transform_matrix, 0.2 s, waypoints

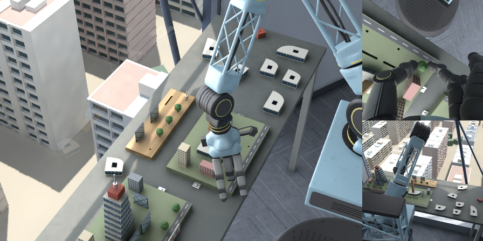R 425 97 63, -22 0 -97, -43 90 9, 19, tips 0 -23 176, 30 106 171, 0 20 178, -30 105 171. Base. Camera 99 1195 1466, 28 -63 -72, -91 -41 0
matrix: -0.874 -0.430 -0.225 0.425 -0.441 0.898 -0.005 0.097 0.204 0.095 -0.974 0.063; gripper: 0.019; thumb: 0.000 -0.023 0.176; index: 0.030 0.106 0.171; middle: 0.000 0.020 0.178; ring: -0.030 0.105 0.171
base: 0.000 0.000 0.000

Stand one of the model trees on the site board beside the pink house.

matrix: -0.875 -0.430 -0.224 0.426 -0.440 0.898 -0.006 0.096 0.204 0.093 -0.975 0.060; gripper: 0.005; thumb: 0.000 -0.020 0.175; middle: 0.000 0.015 0.176
